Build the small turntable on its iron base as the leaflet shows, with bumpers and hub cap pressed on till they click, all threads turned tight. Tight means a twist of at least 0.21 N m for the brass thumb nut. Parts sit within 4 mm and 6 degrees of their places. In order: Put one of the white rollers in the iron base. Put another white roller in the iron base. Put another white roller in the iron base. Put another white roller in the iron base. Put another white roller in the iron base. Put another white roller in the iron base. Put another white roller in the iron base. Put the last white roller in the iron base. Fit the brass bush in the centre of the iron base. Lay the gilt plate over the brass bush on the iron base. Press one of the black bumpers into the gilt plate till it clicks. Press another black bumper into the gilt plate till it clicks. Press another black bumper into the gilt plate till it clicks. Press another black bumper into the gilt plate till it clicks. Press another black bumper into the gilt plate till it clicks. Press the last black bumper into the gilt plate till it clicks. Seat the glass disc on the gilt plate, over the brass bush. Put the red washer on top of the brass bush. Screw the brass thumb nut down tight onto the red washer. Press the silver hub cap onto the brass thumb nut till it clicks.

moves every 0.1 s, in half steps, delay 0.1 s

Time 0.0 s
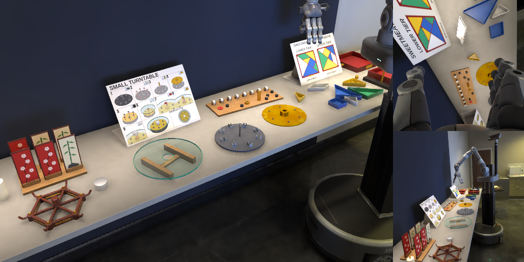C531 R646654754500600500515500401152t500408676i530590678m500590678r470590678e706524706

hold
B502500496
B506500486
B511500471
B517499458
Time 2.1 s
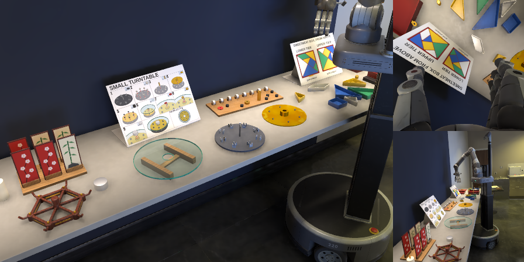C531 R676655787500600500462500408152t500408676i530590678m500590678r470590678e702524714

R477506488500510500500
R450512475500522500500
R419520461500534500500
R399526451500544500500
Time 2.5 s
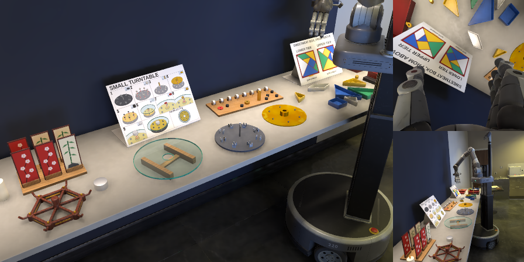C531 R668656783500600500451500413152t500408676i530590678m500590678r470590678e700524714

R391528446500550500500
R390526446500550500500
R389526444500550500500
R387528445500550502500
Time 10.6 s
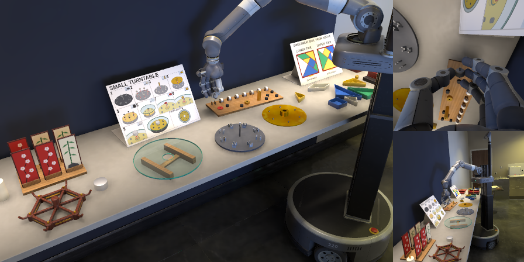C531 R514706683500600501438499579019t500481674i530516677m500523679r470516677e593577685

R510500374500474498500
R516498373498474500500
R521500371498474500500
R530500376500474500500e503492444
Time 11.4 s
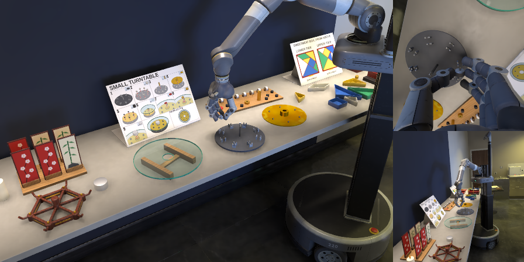C531 R524707628500600501413500548019t500481675i530515677m500523679r470515677e593574658

R546510393498476498500
R536522413500480500500
R528534433500486500500
R517540462
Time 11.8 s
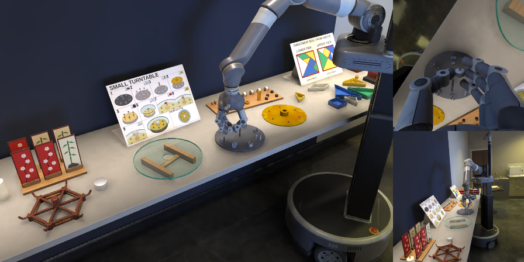C531 R533710606500600501406500533019t500481675i530515677m500523679r470515677e595575646

R506536487498498500500
R502522500
hold
R502500500500500500500
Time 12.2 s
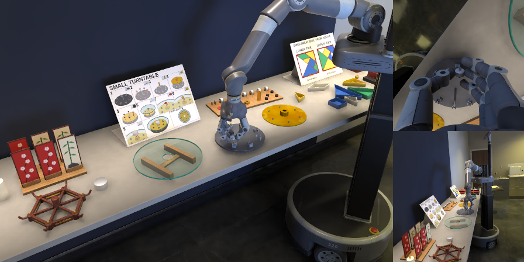C531 R534717602500600500405500531019t500481675i530515677m500523679r470515677e594580642

hold
R500502502
R504508509
R509518516500502500500
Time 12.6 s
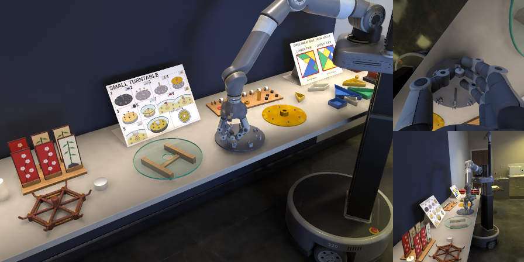C531 R534717602500600500405500531019t500481675i530515677m500523679r470515677e594580642

R512520518500504500500
R511518514500504500500t500505499m500489496
R508510509
hold
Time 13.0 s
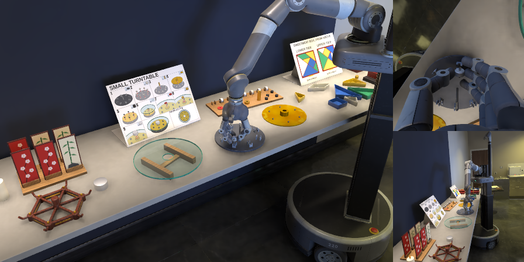C531 R537721606500600500406500534019t500481675i530515677m500523678r470515677e594581643

hold
hold
R500512500
R498524498
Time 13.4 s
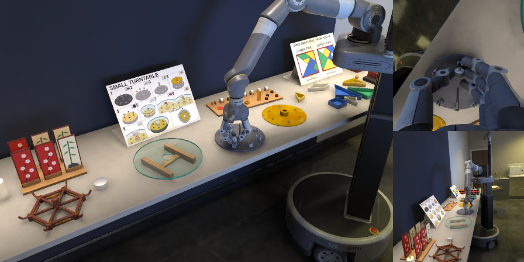C531 R537721606500600500406500534019t500480675i530515677m500522678r470515677e594580643

R500528498
R500522500
R500516502
R500510500498500502500
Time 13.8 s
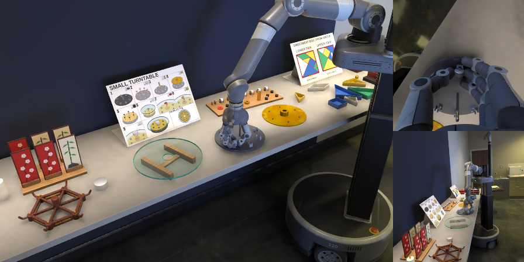C531 R537727606501600500406500534019t500480675i530515677m500522678r470515677e593585642

R500506500
hold
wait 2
Rt500503499m500495499
Rt500501500m500499500
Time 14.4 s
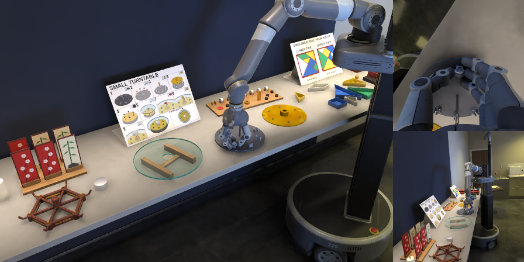C531 R537728606500600500406500534019t500480675i530515677m500522678r470515677e593586642

Rt500498500i500502500m500501500r500502500
R500496500t500497500i500503500m500503500r500503500
R500474500t500496500i500505500m500504499r500505500
R500446502500502500500t500492500i500510501m500507500r500510501
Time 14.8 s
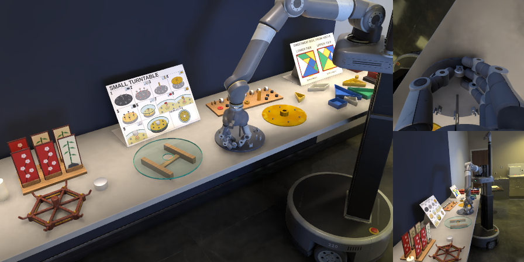C531 R537728606500600500406500534023t500478676i530516677m500524679r470516677e593586642

R499416516500504500500t500492500i500510501m500504500r500510501e513436524
R499402537500506500500m500501500e518424537
R493412569500512498500i500504501r500504501e518428549
R490434596502520498500e514442558
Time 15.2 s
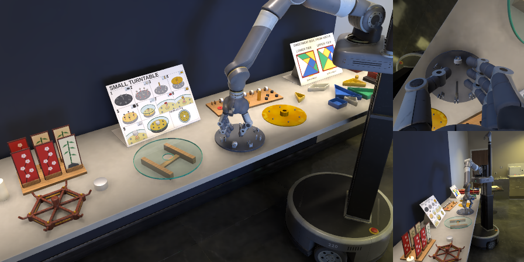C531 R536712610499600500407499536035t500471676i530526678m500529678r470526678e596572647

R486460615502522498500
R487480621500524498500i500501500r500501500
R488492625500524500500
R488498625500524500500
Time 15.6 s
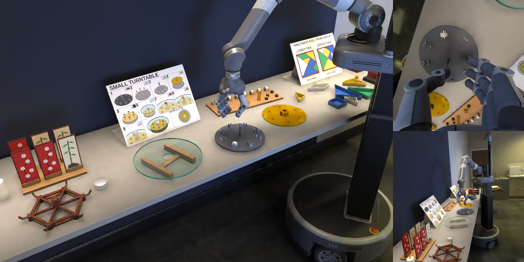C531 R534701633500600500414500551036t500470676i530528678m500529678r470528678e598562661

R488500623500524498500
R488500623500524498500
R488500625500524500500
R490500624502524500500
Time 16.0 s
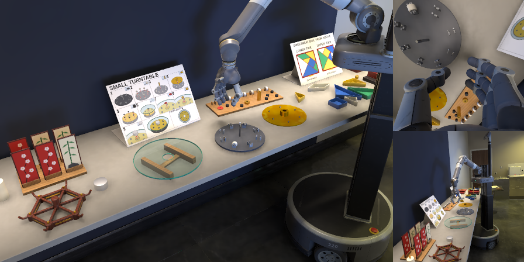C531 R532701660500600500425500566036t500469676i530529678m500529678r470529678e599561675

R490500622502524500500
R487502621500524500500
R488508623500524500500
R487516621500524500500e500530561
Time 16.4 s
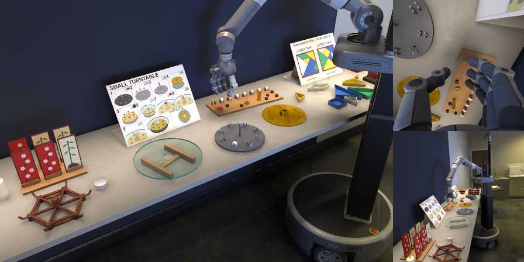C531 R529701687500600500438500579036t500469676i530529678m500529678r470529678e600562687

R489534608500522502500e495544558
R490550594500518502500
R494562564502512500500
R497564535502508500500
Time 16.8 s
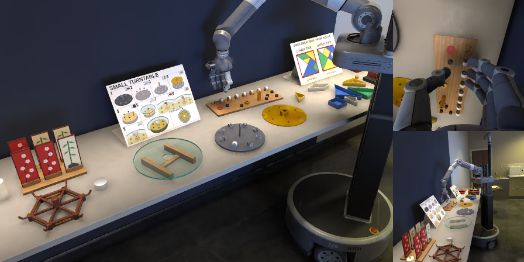C531 R527709712500600499452500588036t500469676i530529678m500529678r470529678e599572700

R498554511
R498540502
R500520500
R500506500500500502500
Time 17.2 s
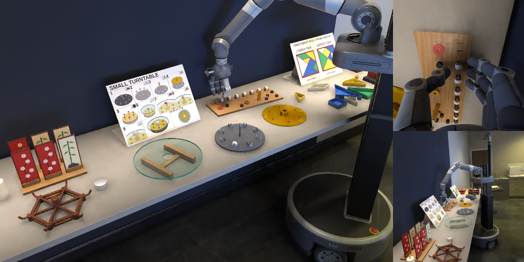C531 R527720716501600500455500589036t500469676i530529678m500529678r470529678e596582702

hold
hold
R502512500
R502526500
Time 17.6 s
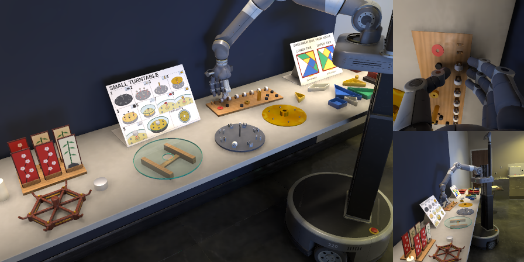C531 R526721716500600500455500589036t500469676i530529678m500529678r470529678e596583702

R500530500
R498526500
R500518500
R502514500
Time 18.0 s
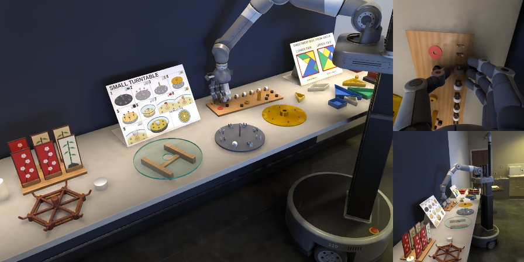C531 R526727716500600500455500589036t500469676i530529678m500529678r470529678e594587702

hold
hold
hold
hold
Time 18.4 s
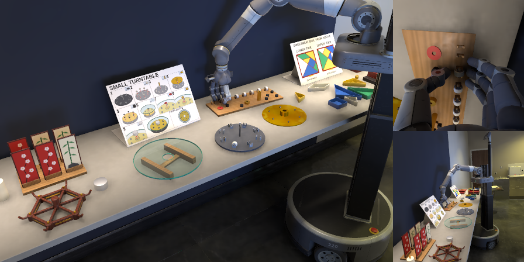C531 R527729716500600500455500589036t500469676i530529678m500529678r470529678e594588702

Rt500508500i500491500m500491500r500491500
Rt500501500i500499500m500499500r500499500
Rt500504499i500498499m500497499r500498499
Rt500504500i500495500m500494500r500495500
Ri500495500m500495500r500495500
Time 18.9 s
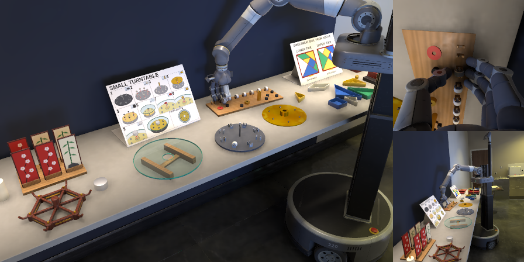C531 R527729716500600500455500589028t500473675i530525678m500525678r470525678e594588702

Rm500495500
Rt500504501i500496500m500501500r500496500
Rt500501500i500499500m500498500r500499500
Rt500504498i500498499m500496498r500498499
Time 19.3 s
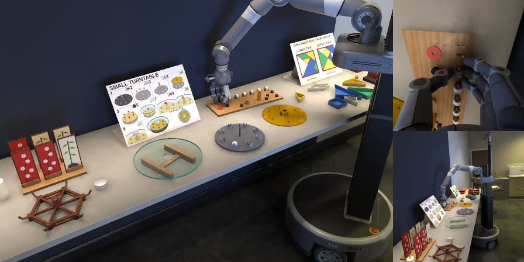C531 R527729716500600500455500589022t500477676i530519678m500522679r470519678e594588702

Rt500507497i500497499m500493498r500497499
R500486500t500507497i500497499r500497499
R500462498t500507498i500497499m500492498r500497499
R502432489500496500500
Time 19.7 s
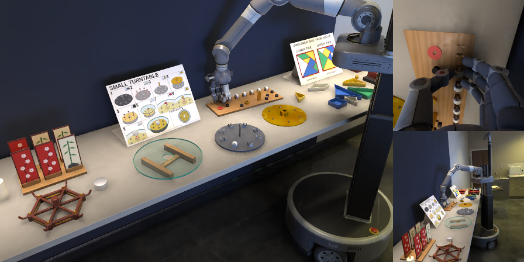C531 R526726716500600500455500589019t500479675i530517677m500522678r470517677e594587702

R509406474500488500500
R514402448500478500500i500498500m500490497r500498500
R523418418500468500500
R526446395500458498500t500506498
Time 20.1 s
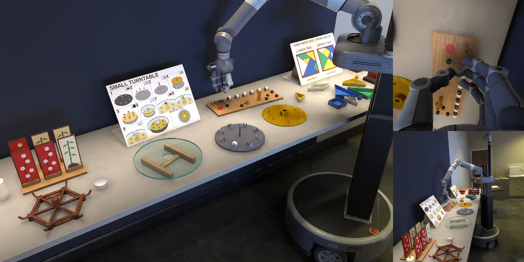C531 R529707708499600500445499583019t500480675i530515677m500522679r470515677e599571699

R530470384500454498500e513454461
R532486382500452498500e506468460
R531494380500450498500e503476455
R533500377502450498500e501484451
